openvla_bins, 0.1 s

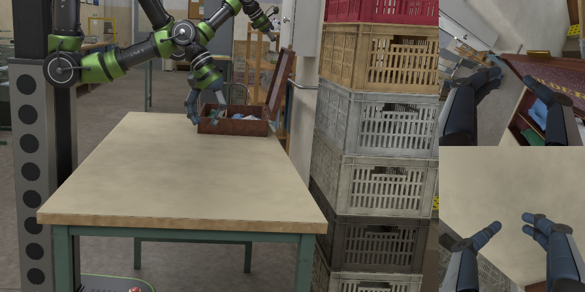R -39 -73 1316, -5 97 24, -90 -15 40, 34, tips 0 -26 145, 12 25 147, -12 25 146. L 223 -479 2021, 47 22 86, 33 85 -40, 36, tips 0 27 145, 12 -26 147, -12 -26 147. Base. Camera 1286, 5 -97 -25

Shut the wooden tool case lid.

128 128 128 128 128 128 69 128 128 128 128 128 128 128 128 128 134 126 128 112 115 118 74 128 128 128 128 128 128 128 128 128 128 128 128
